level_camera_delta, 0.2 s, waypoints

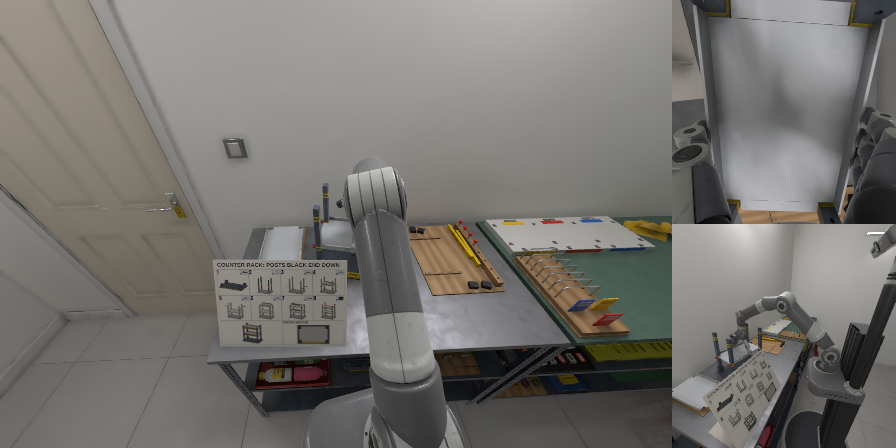R 83 644 716, -14 99 3, 16 0 99, 152, tips 0 -105 168, 30 103 169, 0 103 170, -30 104 169. Base. Camera 806, 0 64 77, 100 0 0

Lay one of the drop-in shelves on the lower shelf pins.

R500500500500500500500t500516508i500492504m500489505r500491504
